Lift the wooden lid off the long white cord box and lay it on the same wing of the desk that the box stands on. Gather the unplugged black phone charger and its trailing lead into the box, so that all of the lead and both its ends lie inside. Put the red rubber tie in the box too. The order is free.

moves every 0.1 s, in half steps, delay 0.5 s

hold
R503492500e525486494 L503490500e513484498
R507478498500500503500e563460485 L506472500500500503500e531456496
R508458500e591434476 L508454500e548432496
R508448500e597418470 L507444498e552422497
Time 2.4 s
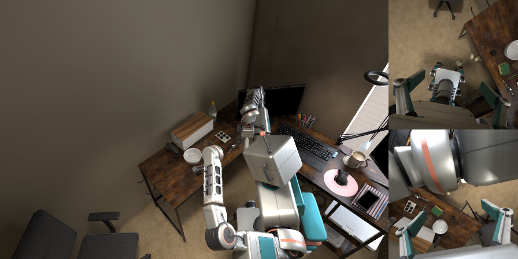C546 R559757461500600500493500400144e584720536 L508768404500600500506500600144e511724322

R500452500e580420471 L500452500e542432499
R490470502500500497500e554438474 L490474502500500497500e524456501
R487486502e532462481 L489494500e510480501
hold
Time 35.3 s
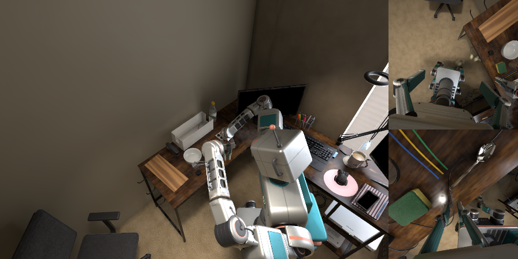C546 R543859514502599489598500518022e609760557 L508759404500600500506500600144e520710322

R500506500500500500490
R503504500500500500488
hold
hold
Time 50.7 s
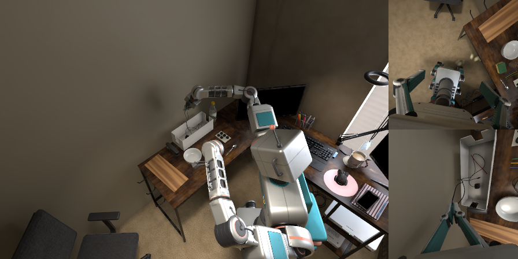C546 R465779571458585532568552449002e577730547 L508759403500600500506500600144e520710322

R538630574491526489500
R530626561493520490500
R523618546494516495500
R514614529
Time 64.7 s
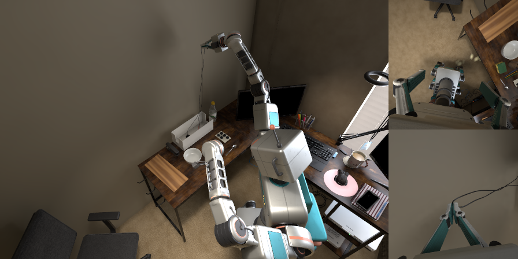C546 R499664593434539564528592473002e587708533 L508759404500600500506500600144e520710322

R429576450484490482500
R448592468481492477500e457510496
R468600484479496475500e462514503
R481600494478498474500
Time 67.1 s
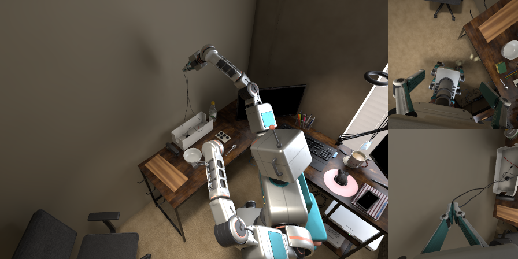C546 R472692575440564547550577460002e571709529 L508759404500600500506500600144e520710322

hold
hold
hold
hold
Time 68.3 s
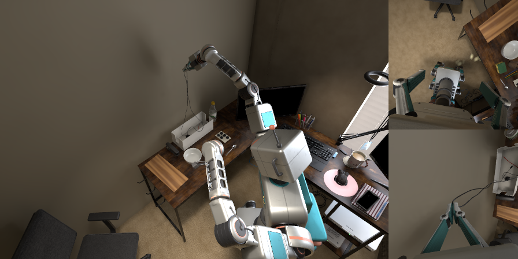C546 R472692575440564547550577460002e571709529 L508759404500600500506500600144e520710322

hold
hold
hold
hold
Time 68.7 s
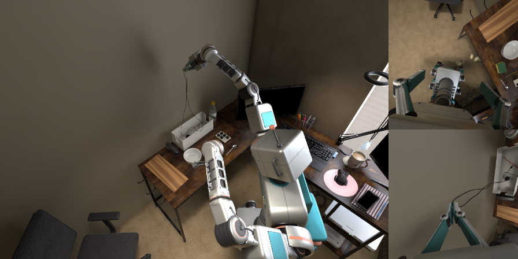C546 R472692575440564547550577460002e571709529 L508759404500600500506500600144e520710322

hold
hold
hold
hold
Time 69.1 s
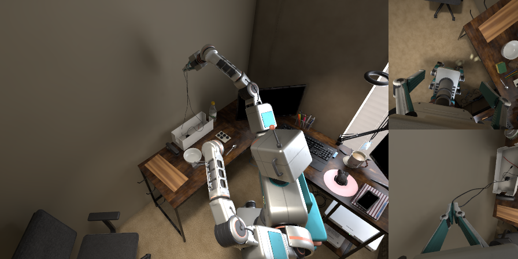C546 R472692575440564547550577460002e571709529 L508759404500600500506500600144e520710322

hold
hold
hold
hold
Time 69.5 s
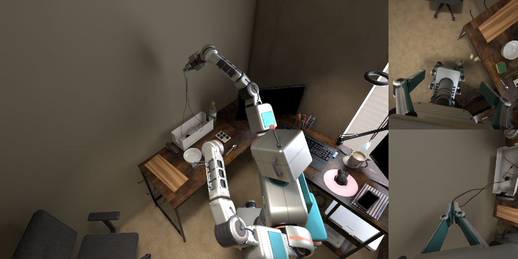C546 R472692575440564547550577460002e571709529 L508759404500600500506500600144e520710322

hold
hold
hold
hold
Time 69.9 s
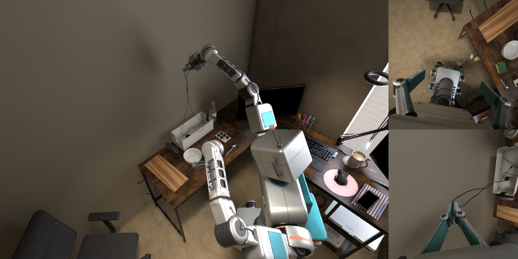C546 R472692575440564547550577460002e571709529 L508759404500600500506500600144e520710322

hold
hold
hold
hold
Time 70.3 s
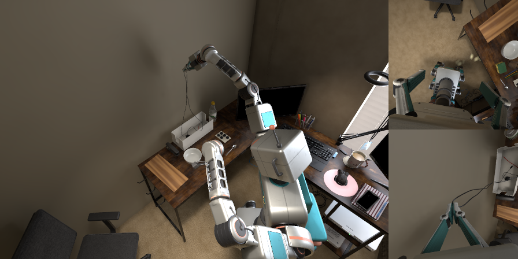C546 R472692575440564547550577460002e571709529 L508759404500600500506500600144e520710322

hold
hold
R507498512500502500500
R516496526501504501500
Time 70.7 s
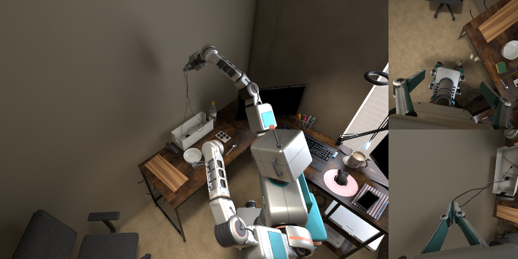C546 R472692575440564547550577460002e571709529 L508759404500600500506500600144e520710322

R530490553503508503500
R543486576504512504500
R554484595506514505500
R561484604506516505500
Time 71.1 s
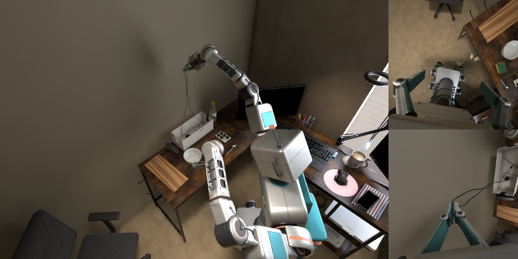C546 R472692575440564547550577460002e571709529 L508759404500600500506500600144e520710322

R564482610506518505500
R564480610507518507500
R564480607507518507500
R561482601507516507500
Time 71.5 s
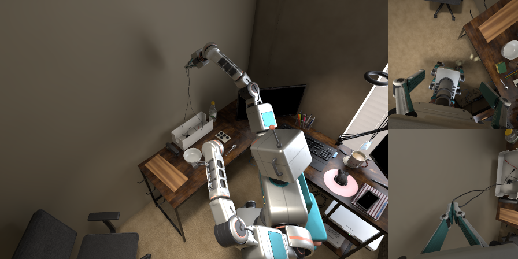C546 R476691583441563551548578459002e572709529 L508759404500600500506500600144e520710322

R551484586506514505500
R539488564504510504500
R522492537
R510496518503504500500
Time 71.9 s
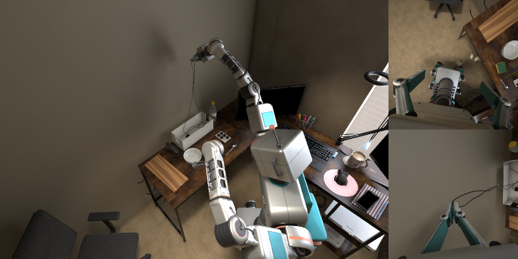C546 R486688599444559557542580458002e573710531 L508759404500600500506500600144e520710322

hold
hold
hold
hold
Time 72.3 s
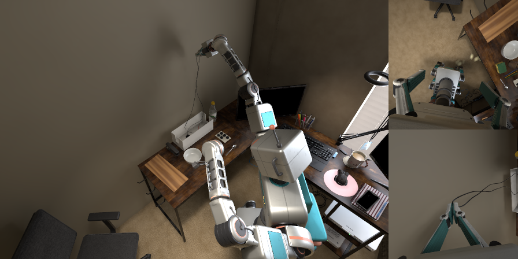C546 R494686612446556562536583457002e571710530 L508759404500600500506500600144e520710322

hold
hold
hold
R500500500
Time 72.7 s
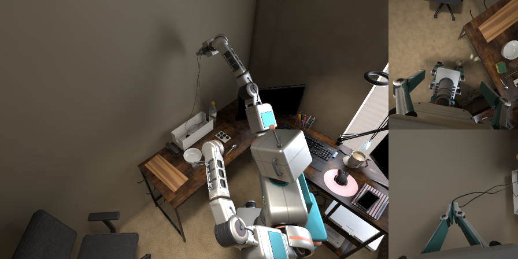C546 R495685614447556564536583457002e570709529 L508759404500600500506500600144e520710322

hold
hold
hold
hold
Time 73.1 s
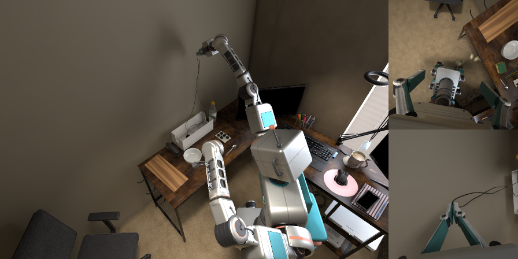C546 R495685614447556564536583457002e570709529 L508759404500600500506500600144e520710322

hold
hold
hold
hold
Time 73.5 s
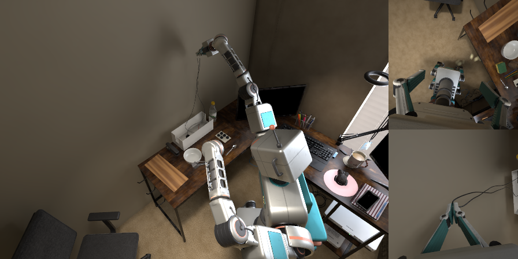C546 R495685614447556564536583457002e570709529 L508759404500600500506500600144e520710322

hold
hold
hold
hold
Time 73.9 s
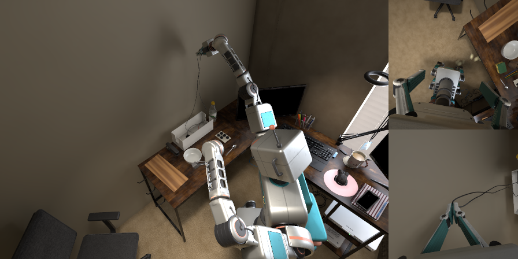C546 R495685614447556564536583457002e570709529 L508759404500600500506500600144e520710322

hold
hold
hold
hold
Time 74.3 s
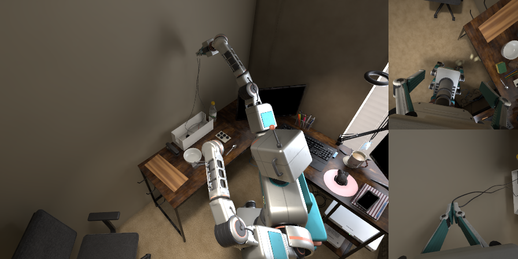C546 R495685614447556564536583457002e570709529 L508759404500600500506500600144e520710322

hold
hold
hold
hold
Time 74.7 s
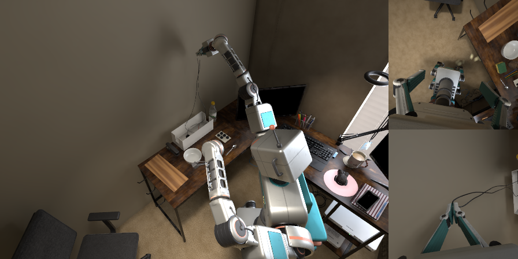C546 R495685614447556564536583457002e570709529 L508759404500600500506500600144e520710322

hold
hold
hold
hold
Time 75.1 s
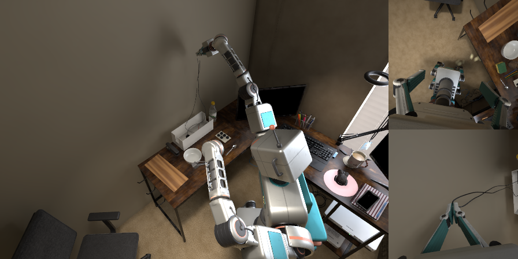C546 R495685614447556564536583457002e570709529 L508759404500600500506500600144e520710322

hold
hold
hold
hold
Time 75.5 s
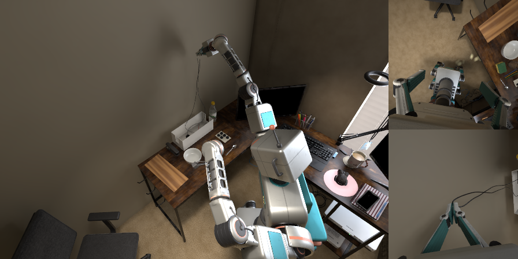C546 R495685614447556564536583457002e570709529 L508759404500600500506500600144e520710322

R503504491499500499500
R506510481
R512520470497498497500
R513532463
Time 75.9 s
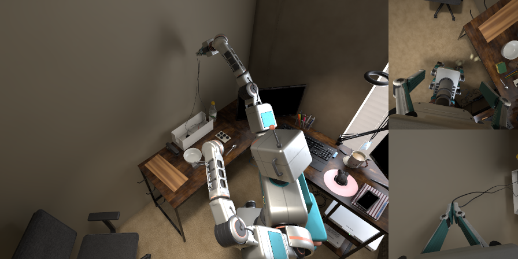C546 R495685614447556564536583457002e570709529 L508759404500600500506500600144e520710322

R512544461493496496500
R506556464490496493500
R499564472487498491500
R494570480486498489500
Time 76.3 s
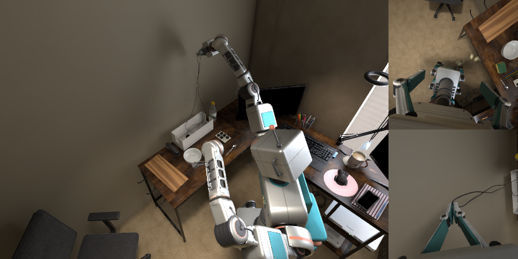C546 R495686612447556564536583457002e572710530 L508759404500600500506500600144e520710322

R492572485487498488500
R493574488487498488500
R491574489488498489500
R491572489487498491500
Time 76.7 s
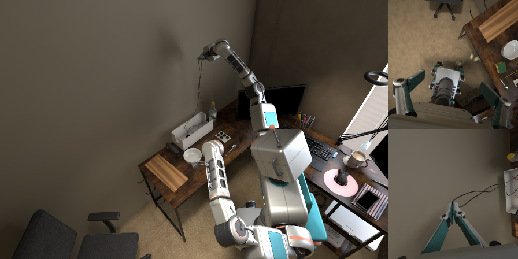C546 R497693607447559561538581455002e582714537 L508759404500600500506500600144e520710322

R493564490488498492500
R494550492490498493500
R496532493
R498516496497500497500
